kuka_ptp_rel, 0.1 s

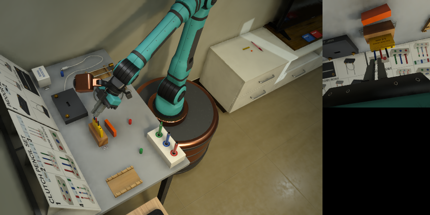R joints -23 -15 123 -20 35 31, 594 179 146, 64 5 -77, -8 100 0, 8. Camera 827 902 1152, -39 -49 -78, -86 49 12

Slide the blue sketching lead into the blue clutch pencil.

PTP_REL {A1 -0.01, A2 0.10, A3 0.09, A4 -0.12, A5 -0.18, A6 0.14}
GRIP(9.2)
